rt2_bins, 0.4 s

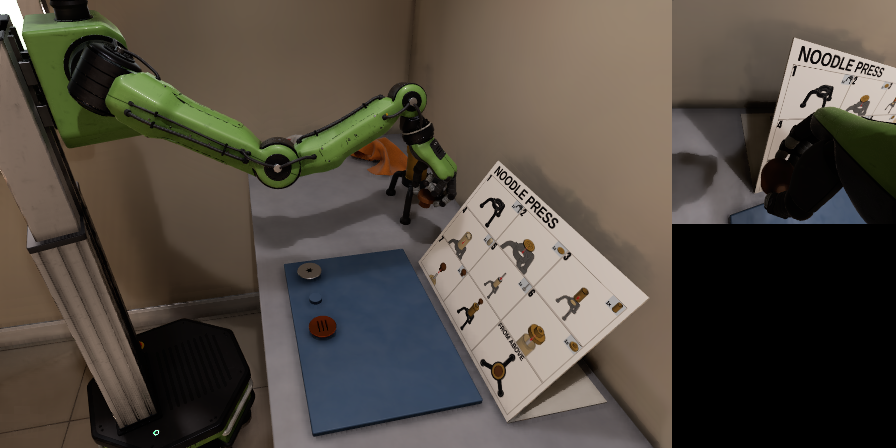R 636 -436 185, -8 17 -98, 52 -83 -19, 36, tips 16 20 124, 24 72 126, 6 71 125, -10 43 56. Base. Camera 51 -1072 701, 39 71 -58, 88 -48 0

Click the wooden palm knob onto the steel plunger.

0 165 175 155 126 122 186 197 128 128 128 128 128 128 128 128 128 128 128 128 128 128 128
